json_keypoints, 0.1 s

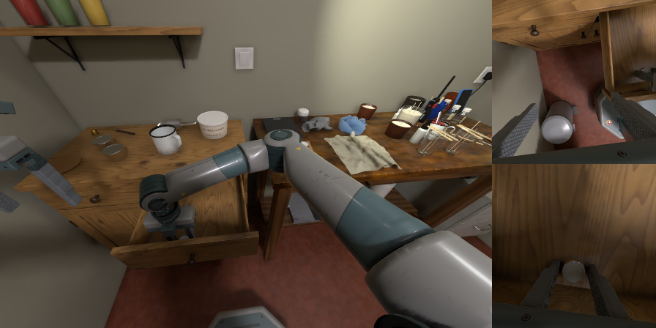R 412 173 17, 0 -1 -100, 0 -100 1, 50. L 423 439 266, 0 0 -100, 0 -100 0, 128. Base. Head -7 41. Camera 138 -7 590, 74 -9 -66, -12 -99 0
{"right": {"points": [412.4, 174.2, 137.2, 412.3, 208.2, 16.9, 412.4, 138.5, 17.4]}, "left": {"points": [423.0, 439.0, 385.9, 422.8, 364.8, 266.0, 422.7, 512.8, 265.8]}, "base": [0.0, 0.0, 0.000], "head": [-0.123, 0.722]}

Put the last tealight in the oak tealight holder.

{"right": {"points": [412.4, 174.2, 137.3, 412.4, 206.8, 17.1, 412.4, 140.0, 17.5]}, "base": [0.1, 0.0, 0.000]}
